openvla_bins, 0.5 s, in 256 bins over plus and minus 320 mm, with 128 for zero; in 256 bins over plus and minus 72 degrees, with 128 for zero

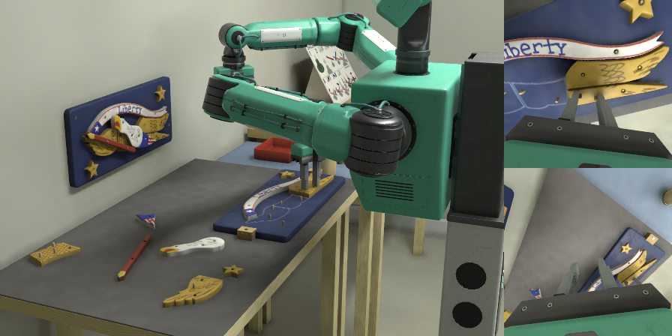R -52 -178 2140, 1 95 30, 95 -10 30, 36. L 164 44 2047, 1 95 30, 78 -20 60, 32. Base. Camera 715, 0 -95 -31

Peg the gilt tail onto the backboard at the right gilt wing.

128 128 128 128 128 128 83 128 131 129 128 128 128 0 128 128 128
